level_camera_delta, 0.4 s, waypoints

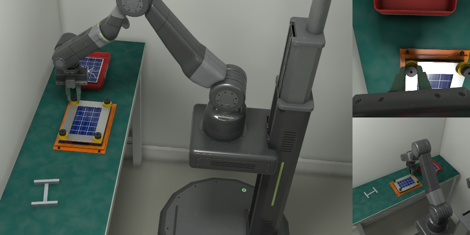R -323 1319 1533, 0 100 0, 100 0 3, 23. Base. Camera 1376, 3 68 74, 100 -4 0

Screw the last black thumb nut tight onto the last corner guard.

R500500500500601500477
